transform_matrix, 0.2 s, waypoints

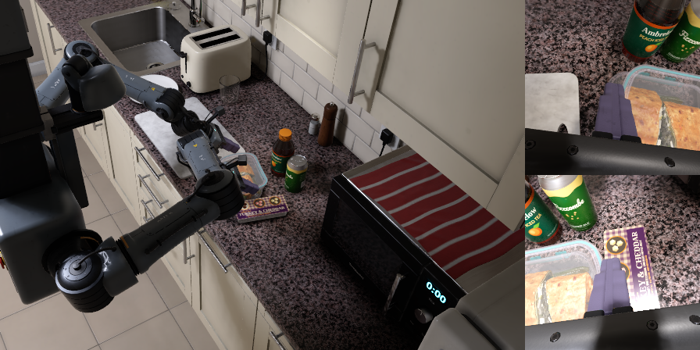R 619 -1 97, 75 -18 -64, -25 -97 -3, 0. L 667 189 98, 74 -19 -64, -23 -97 2, 0. Base. Camera -83 -979 1318, 43 58 -69, 84 -55 7
right matrix: 0.613 -0.249 0.750 0.619 -0.179 -0.968 -0.176 -0.001 0.769 -0.027 -0.638 0.097; gripper: 0.000
left matrix: 0.627 -0.235 0.742 0.667 -0.134 -0.972 -0.194 0.189 0.767 0.022 -0.641 0.098; gripper: 0.000
base: 0.000 0.000 0.000

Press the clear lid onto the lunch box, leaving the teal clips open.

right matrix: 0.613 -0.243 0.752 0.620 -0.184 -0.969 -0.163 0.012 0.768 -0.038 -0.639 0.091
left matrix: 0.628 -0.242 0.740 0.667 -0.131 -0.970 -0.206 0.195 0.768 0.033 -0.640 0.091
